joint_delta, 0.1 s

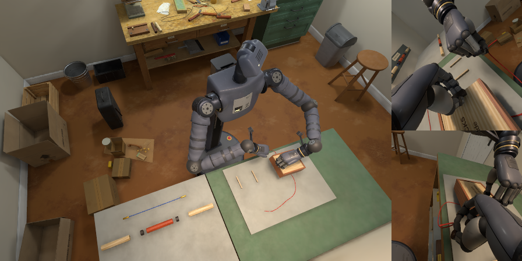R joints 42 32 -67 127 49 -64 32, 341 47 943, -20 23 -95, 57 82 8, 0, tips 17 42 107, 19 51 108, 6 45 63, -10 43 56, -22 42 51. L joints 49 42 -53 98 102 -73 -61, 464 96 953, -2 -20 -98, 21 96 -20, 8, tips 14 -34 124, 19 -58 125, 4 -57 125, -12 -56 121, -28 -55 109. Torso joints 743. Base. Camera 647 -580 2170, -44 23 -87, 47 88 0

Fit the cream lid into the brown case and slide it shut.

R477545495471548531458501t504521484i504482486m500500501r500500500l500500500 L529466445512407493572492t503473489i501517493m500507497r500503499l500500500 B500500500
